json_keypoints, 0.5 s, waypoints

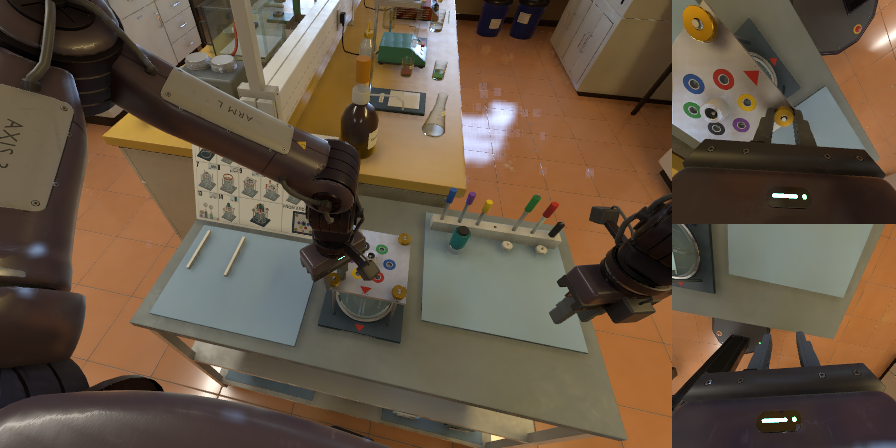R 431 -280 271, 0 0 -100, 36 -93 0, 34. L 423 117 193, 0 0 -100, -78 63 0, 26. Base. Camera 129 21 750, 60 19 -78, 29 -96 0
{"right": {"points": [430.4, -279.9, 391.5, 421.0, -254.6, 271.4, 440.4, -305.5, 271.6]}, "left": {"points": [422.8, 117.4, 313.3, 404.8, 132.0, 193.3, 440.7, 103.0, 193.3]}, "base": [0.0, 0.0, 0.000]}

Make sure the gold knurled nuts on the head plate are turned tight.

{"right": {"points": [430.4, -280.0, 391.5, 421.1, -254.8, 271.4, 440.5, -305.7, 271.6]}, "left": {"points": [422.8, 117.2, 313.7, 400.2, 135.8, 193.8, 445.2, 98.9, 193.7]}}
